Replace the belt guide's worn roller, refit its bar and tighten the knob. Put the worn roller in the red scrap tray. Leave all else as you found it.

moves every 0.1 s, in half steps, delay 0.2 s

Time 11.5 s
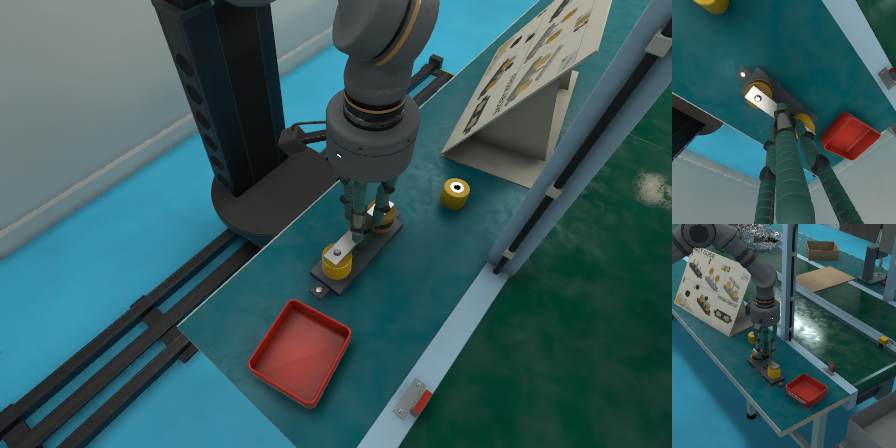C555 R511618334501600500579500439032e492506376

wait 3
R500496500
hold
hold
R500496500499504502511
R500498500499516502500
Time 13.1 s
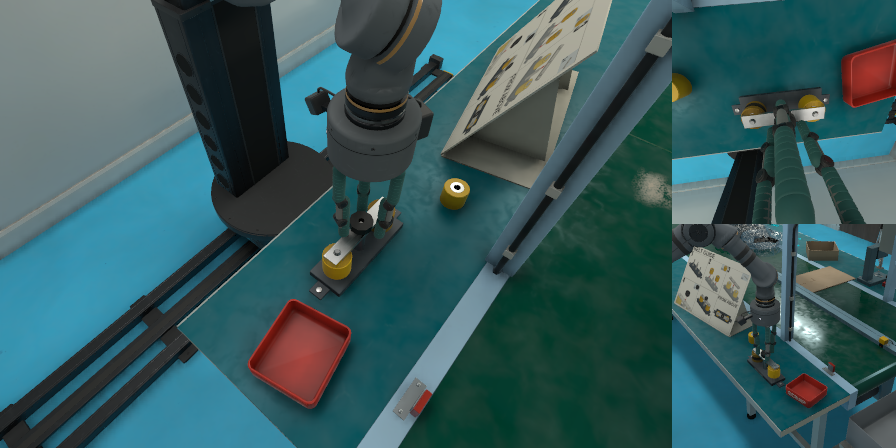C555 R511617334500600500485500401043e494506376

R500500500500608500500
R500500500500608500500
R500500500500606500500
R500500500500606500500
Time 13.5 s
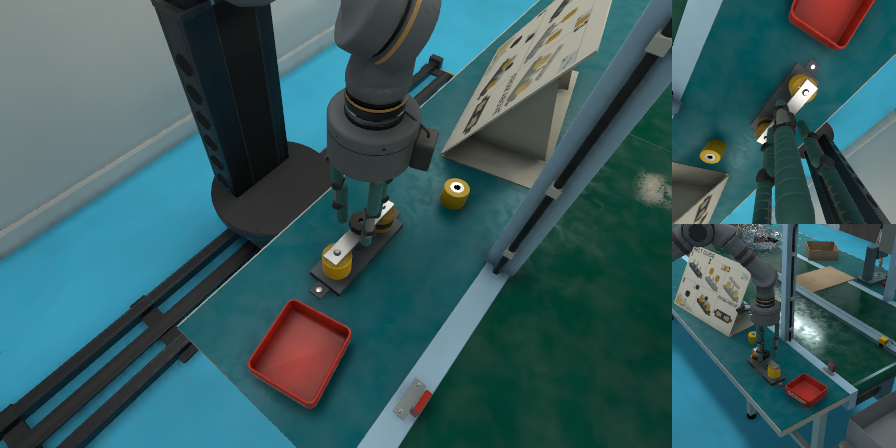C555 R511617334500600500412500452043e496507377

R500500500499608502500
R500500500499606502500
R500500500498606499500
R500500500498608499500
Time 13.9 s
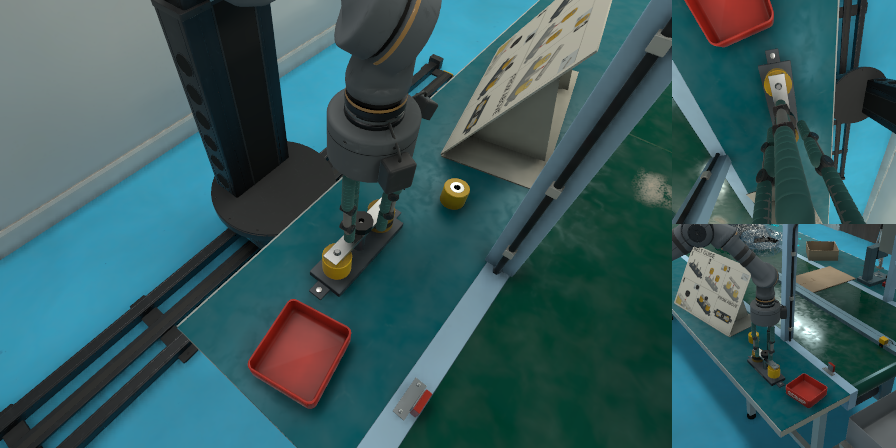C555 R511617334500600500405500531043e498508379

R500500500500608500500
R500500500500608500500
R500500500499606502500
R500500500499606502500
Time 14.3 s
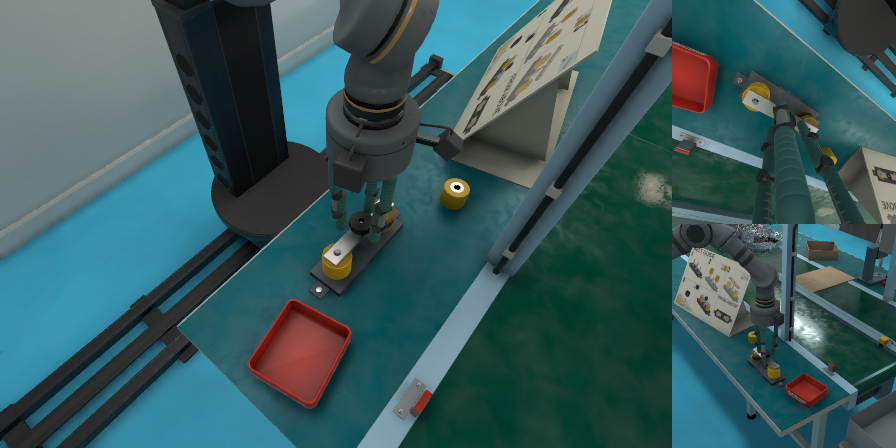C555 R511617334501600500449500586043e499509380

R500500500500606500500
R499500502500608500500
R500500500500608500500
R502500501500608500500
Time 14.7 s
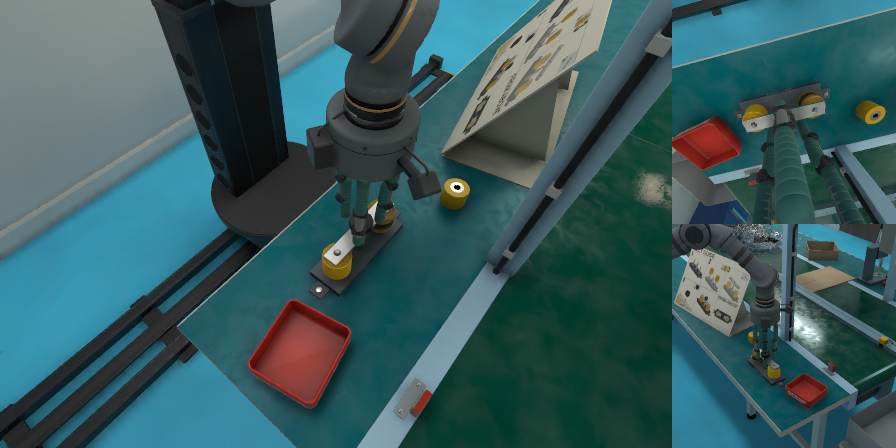C555 R511617334500600500538500593043e500511381

R500500500499606502500
R500500500499598502485
R500500500500558500500
R500500500500506500500
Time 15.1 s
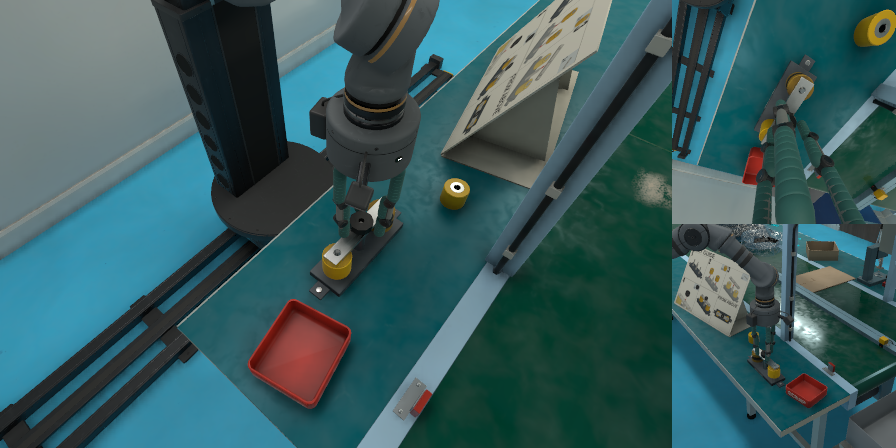C555 R511617334500600500593500538043e501513383

R498500499500452500500
R500500500500410500500
R500500500500394500500
R500500500500392500500
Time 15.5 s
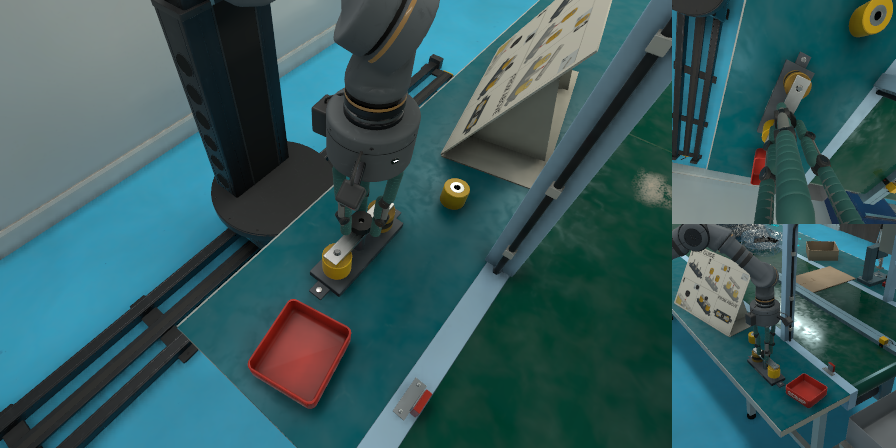C555 R511617334500600500578500562033e501512382

R500500500500392500494
R500500500502392501500
R502500501502392501500
R500498500500392500500
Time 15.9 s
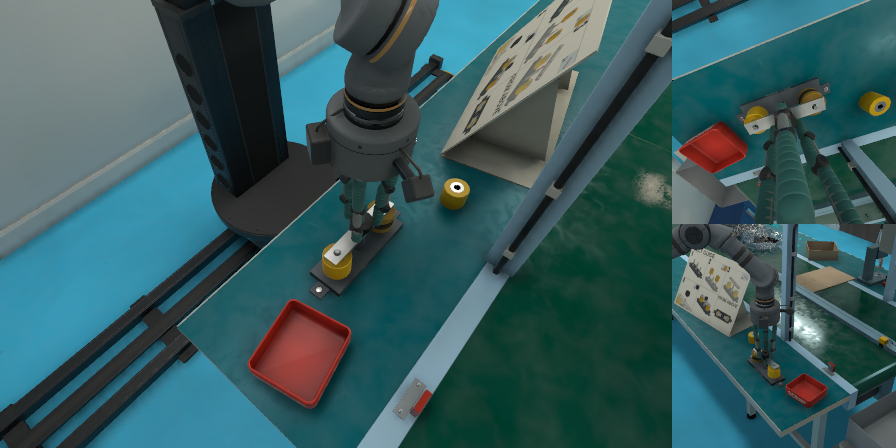C555 R511617334500600500518500598033e500510381

R500498500500392500500
R500498500500394500500
R500498500502394501500
R500498500502392501500
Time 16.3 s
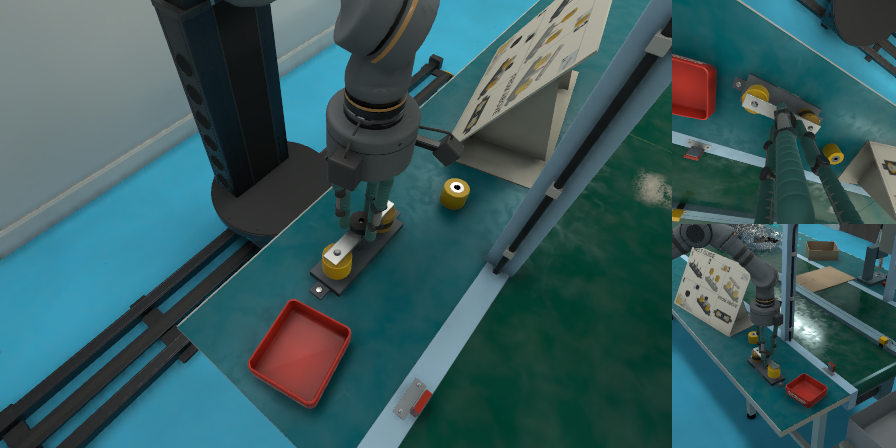C555 R511617334500600500433500574033e498508380

R500498500500392500500
R500498500500392500500
R500498500500394500500
R500498500500394500500
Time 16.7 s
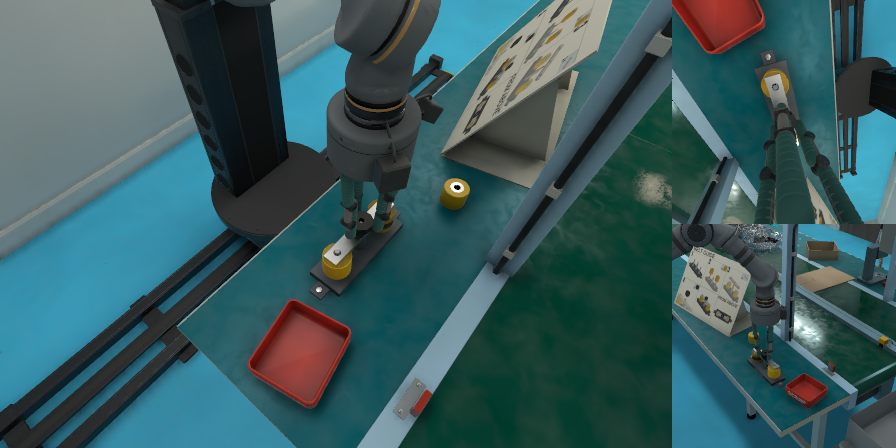C555 R511617334500600500401500511033e497508379

R500498500500392500500
R500498500500392500500
R500498500499392502500
R500498500499392502500
